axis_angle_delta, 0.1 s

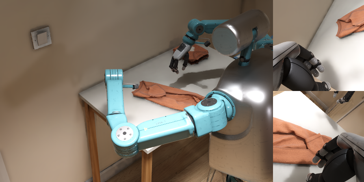R 498 -165 107, -2 -7 -100, 32 94 -8, 24, tips 15 27 124, 21 67 126, 4 66 125. L 562 234 122, 0 0 -100, -75 66 0, 23, tips 15 -28 124, 21 -66 125, 4 -66 125. Base. Camera -287 1110 1097, 51 -61 -60, -77 -64 0

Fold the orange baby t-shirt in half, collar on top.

right position: 2.3 -0.3 -0.1; rotation: 0.33 -0.16 -0.93 4.3; gripper: 2.4; thumb: 0.0 0.0 0.0; index: 0.0 0.0 0.0; middle: 0.0 0.0 -0.1
left position: 0.0 0.0 0.0; gripper: 2.3; thumb: 0.0 0.0 0.0; index: 0.0 -0.1 0.0; middle: 0.1 0.0 0.0
base: 0.0 0.0 0.0
